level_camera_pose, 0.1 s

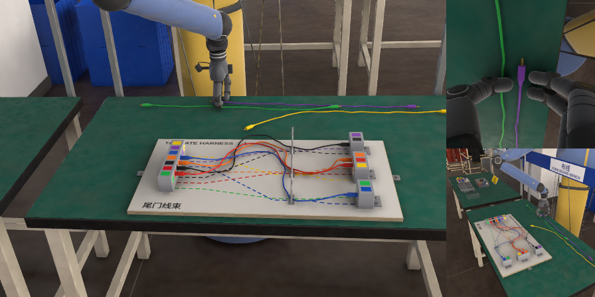R -63 881 1753, 0 100 0, 18 0 98, 24, tips 0 -24 158, 15 22 159, -15 22 159. Base. Camera 882, -3 52 85, 100 6 0
R484720688500600500518500598024t500500500i500500500m500500500 B500500500

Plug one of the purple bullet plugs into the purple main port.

R484721688500600501518500598015t500504501i500496501m500496501
